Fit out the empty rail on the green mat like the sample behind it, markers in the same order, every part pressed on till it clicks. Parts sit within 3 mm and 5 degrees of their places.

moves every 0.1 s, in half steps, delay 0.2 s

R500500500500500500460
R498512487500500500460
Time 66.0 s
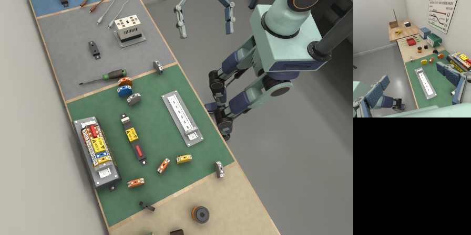C567 R535613366521556420405490469138e585516416

R494532466502500499460
R491552446502500499460
R488562434503502498460
R486568428504502499462
R486570428504504499500
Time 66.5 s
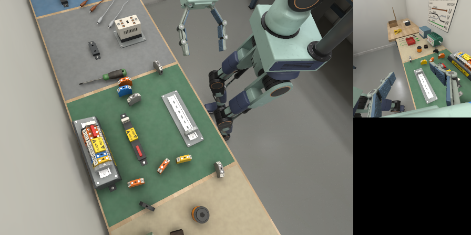C567 R533623355521556420405492469094e576519414

R488570427506504498500
R488570427506502498500
R488570427506504498500
R487572425504504499500
R487572425504504499500
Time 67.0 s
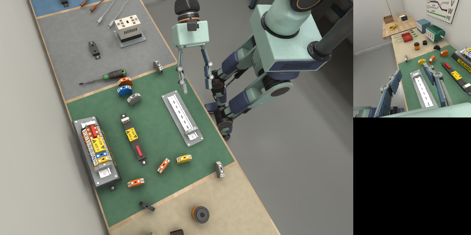C567 R529642335521560423405496470070e560528407

R485570426506504498500
R485570426506504498500
R485568426504504499500
R486568428504504499500
R487566432
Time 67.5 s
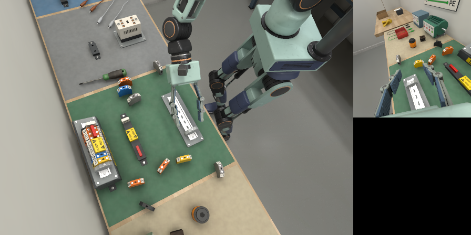C567 R525664313521563425404499472070e546543396

R488552446503502501500
R493530467
R496514483501502502500
hold
hold
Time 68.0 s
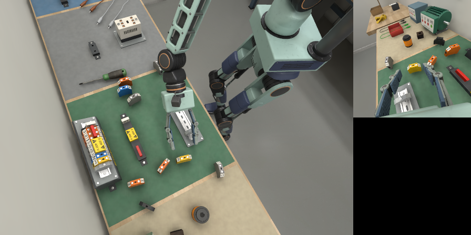C567 R524674302521564426404500473070e540554387

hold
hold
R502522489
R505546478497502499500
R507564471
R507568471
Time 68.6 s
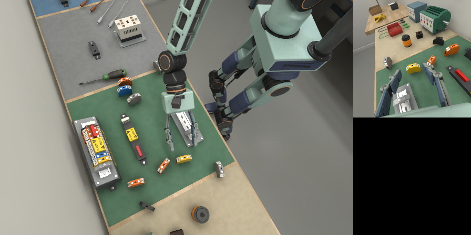C567 R524677300520564426404500474070e537558386

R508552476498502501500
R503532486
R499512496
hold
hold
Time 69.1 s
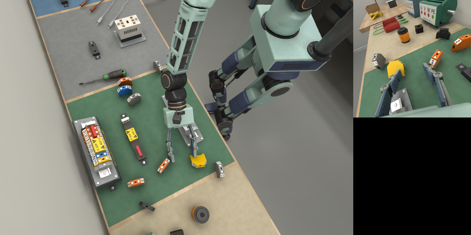C567 R525690295519563425403500475070e533569384

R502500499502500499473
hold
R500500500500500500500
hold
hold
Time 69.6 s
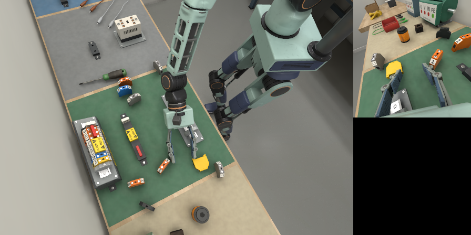C567 R525690294519563425403500475058e533569383

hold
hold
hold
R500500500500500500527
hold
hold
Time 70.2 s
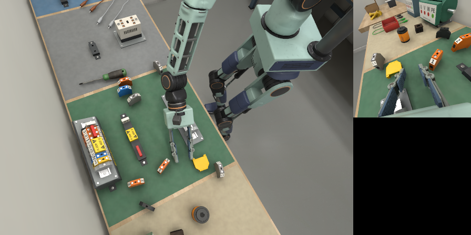C567 R525690294519563425403500475046e533569383

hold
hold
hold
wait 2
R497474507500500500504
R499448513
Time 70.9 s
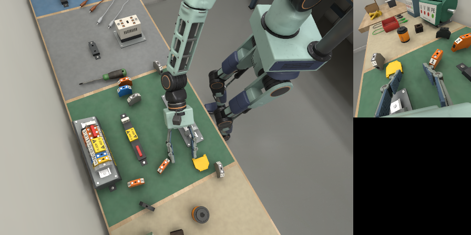C567 R525690294519563425403500475070e533569383

R511432517507494503500
R531434518515488505500
R554466510519484504500
R566500502518484505500
R552516499512490504500
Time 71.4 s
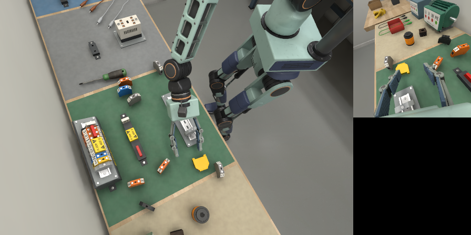C567 R532676298522570432405500468074e543552382

R531510499506496501500
R513504501
hold
hold
hold
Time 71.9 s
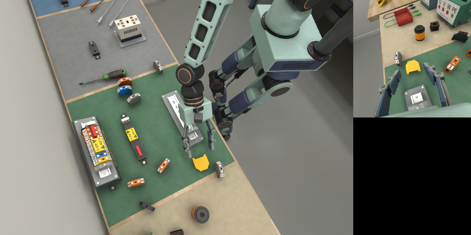C567 R539678298524574437407500464074e546550379

hold
R505518490e496514486
R509536480
R511550473
R511550476
R508536483
R504522488
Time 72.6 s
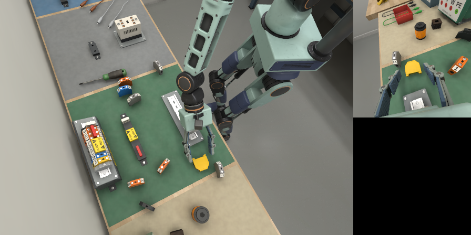C567 R541687294524574438407500464074e542559374

hold
R502502499
hold
R500500500500500500469
hold
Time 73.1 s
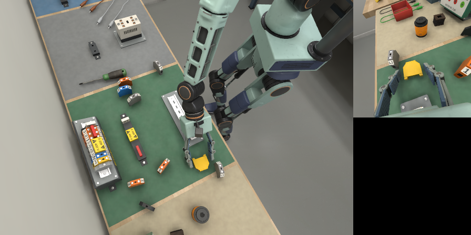C567 R542691292524574437407500464074e541562373

hold
hold
hold
hold
hold
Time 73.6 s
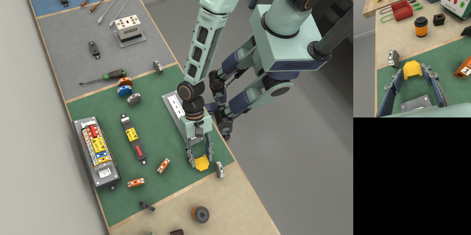C567 R542691292524574437407500464055e541562373

hold
R500472500
R498442501
R493416504
R482412509
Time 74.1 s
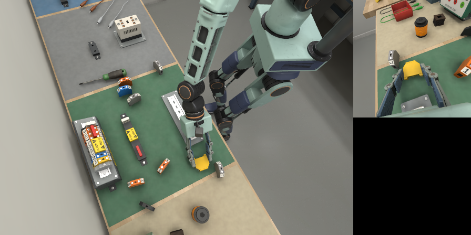C567 R542687292524574437407500464055e544556374

R457428526
R434458541
R417480552
R413494554
R415500556
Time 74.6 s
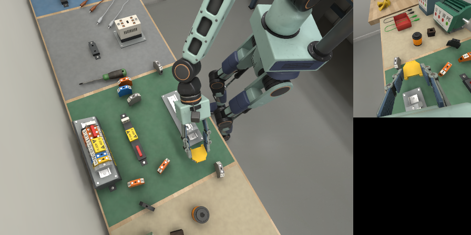C567 R531669299524574438407500464055e549546379

R416506555
R422522549
R434542541
R459564525
R480576510
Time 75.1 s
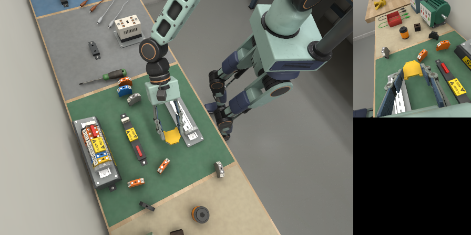C567 R509672313525574438407501463055e540555384

R497560499
R501536497
R500514500501500502500
hold
R500500500
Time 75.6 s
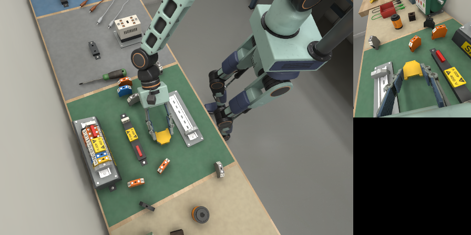C567 R505687315524574438407500464055e534565384

hold
hold
R500504500
R502508499
R500512500
R500512500
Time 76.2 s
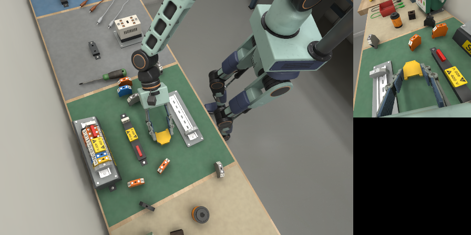C567 R505688315524574438407500463055e534566384

R500514500
R500514500
R500514500
R500510500
R500512500
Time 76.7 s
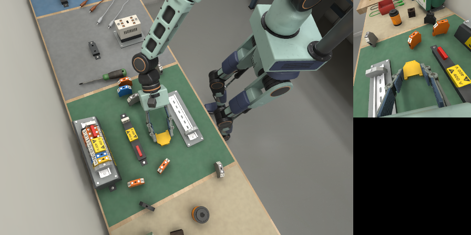C567 R505691315525574438407500463055e533569384

R500512500500500500500
hold
hold
R500506500
R502500499
hold
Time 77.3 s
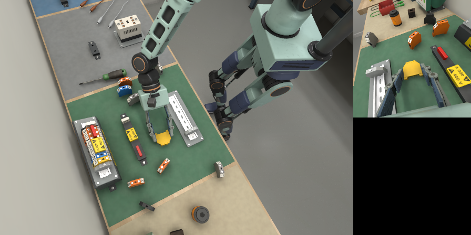C567 R505691315525574437407500463055e533569384

hold
hold
R500500500500500500519
hold
hold
hold
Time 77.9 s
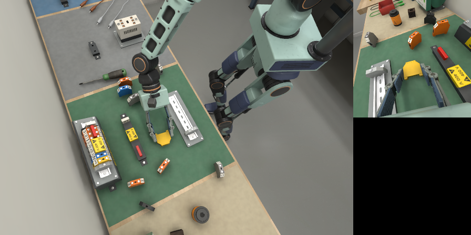C567 R505691315525574438407500463060e533568384

hold
hold
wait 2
R497472507
R495446510503500501500
R495450508514500507500
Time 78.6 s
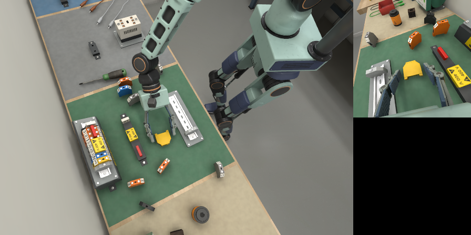C567 R505689315525574438407500463074e534567384

R502474499528500510500
R503482493535500513500
R502484496536500515500
R501484497535500513500
R501484494535500513500
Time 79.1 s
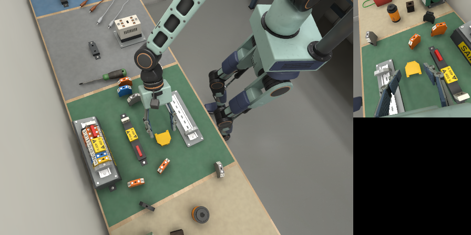C567 R505680316516589457407500464074e546554373

R500486493536500515500
R502488492536500515500
R503488491536498515500
R502488492535498513500
R503490491535500513500
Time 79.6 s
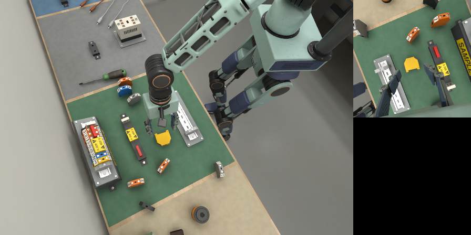C567 R505676315504599489407500463074e563553354

R504492488536500515500
R506498484536500515500
R506506484535500513500
R507510486532500513500
R506510487529500512500
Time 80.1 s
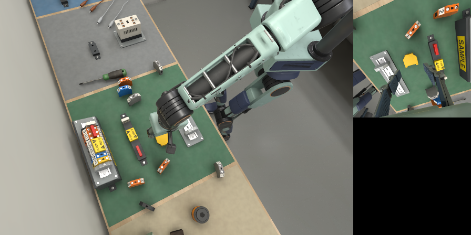C567 R506675311492597522407500464074e576564338

R503510491525500510500
R502510492520500509500
R503508493516500506500
R504506495513498506500
R503508493508498505500
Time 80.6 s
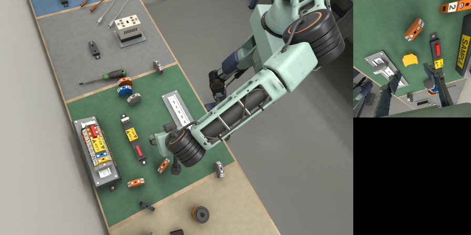C567 R507677309483589543407500464074e580579331

R505508492504500502500
R501508494
hold
R500500500
hold
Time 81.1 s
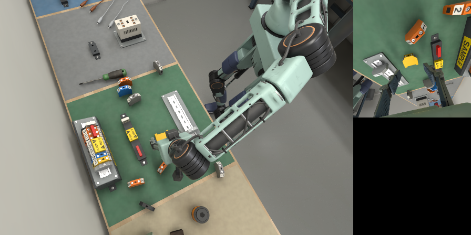C567 R508678307481587546407499464074e580584330

hold
hold
R498518508
R497538517500502500500
R494550520
R494550520499502498500
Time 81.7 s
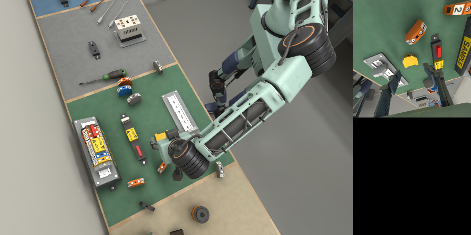C567 R508681309482587546407499464074e580585330

R497536517
R498524511
R499510503
hold
hold
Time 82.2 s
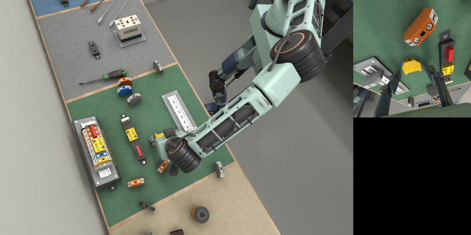C567 R507691313483587546406500465074e578589330

R500500500500500500469
hold
hold
hold
hold
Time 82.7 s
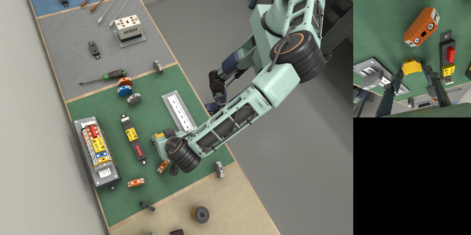C567 R507691313483587546406500465056e578589330

hold
hold
hold
R500472500497500499500
R498446501493500497500
R499438503484498494500
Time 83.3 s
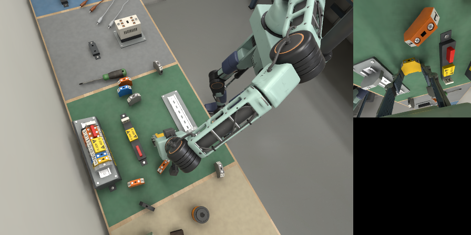C567 R507691313483587546406500465055e579587330

R499450506473498489500e498410530
R500454507467498486500e491404542
R502458511464498485500e482408550
R506462513465498487500e478414557
R512466514467498486500e474422562
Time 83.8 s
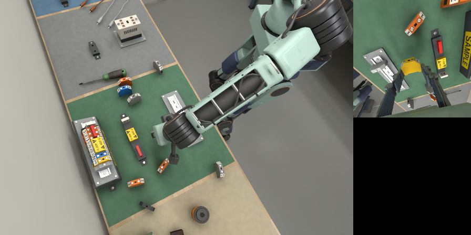C567 R507676314490596525407500463055e577563339

R515472516467498486500
R520478520466496484500
R524486522466496484500
R524492522467498483500
R525498524467498483500
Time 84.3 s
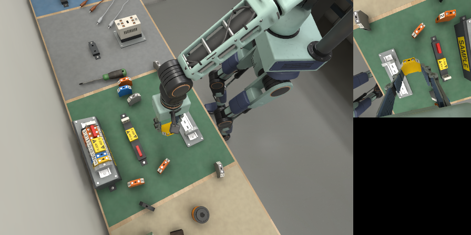C567 R511669318503600492408499460055e569544358

R525500524466498484500
R525502524466496484500
R527504523466496484500
R529506522467496483500
R529510522466496481500
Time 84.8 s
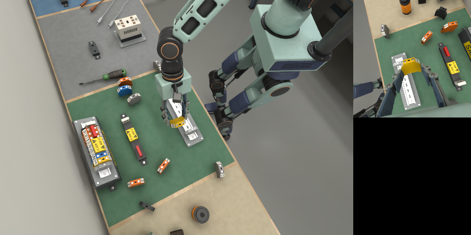C567 R518668325517591462409500458055e557539378

R529516519466496481500e444532553
R527522516465496482500e442544550
R525530510466498484500
R522536507467498483500
R516540502469498485500
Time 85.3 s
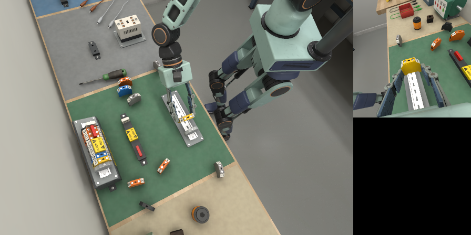C567 R525672329532570436410500455055e541549392

R509540496472498487500
R506534494485498491500
R504530495
R504516495500500500500
hold
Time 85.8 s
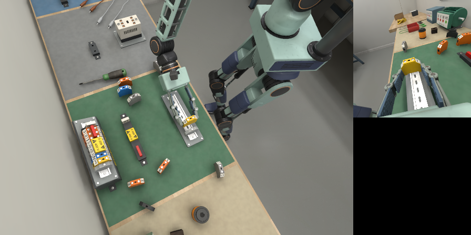C567 R528682329540550423411500454055e530567399

hold
hold
hold
R502508496
R505514492498500501500
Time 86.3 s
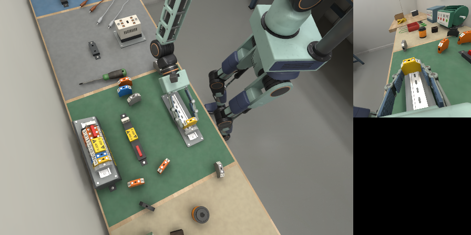C567 R528683329540550423411500454055e530568399

R503516491
R502514492
R503510493
R502508496
R502508499
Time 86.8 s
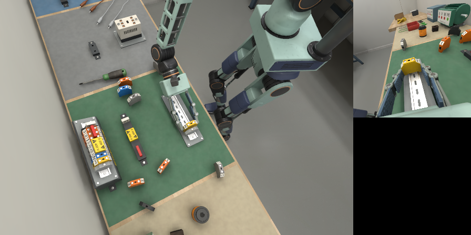C567 R529687326540550423411499454055e528571398

R502510499
R502512499
R502514499
R502516499
R503520498
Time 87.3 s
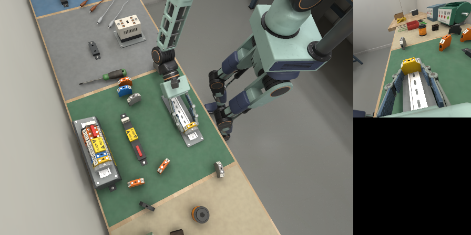C567 R530689326540548422411499454055e527573398

R502524496
R502526496
hold
hold
R502512499
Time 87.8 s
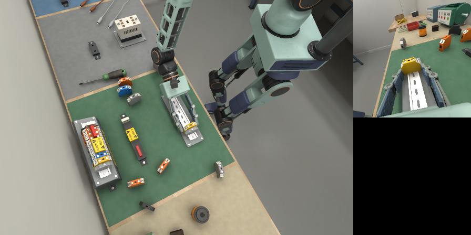C567 R529689326540548422411499454055e527575398

R500500500
R500496500
hold
hold
R500496500502498499515
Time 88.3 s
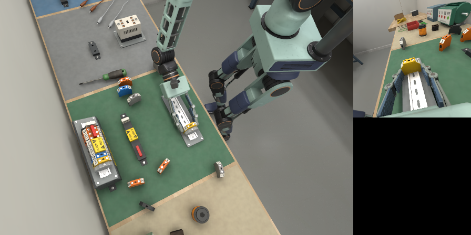C567 R529689326540549422411499454055e528573398

hold
hold
hold
R499502503500500500500
hold
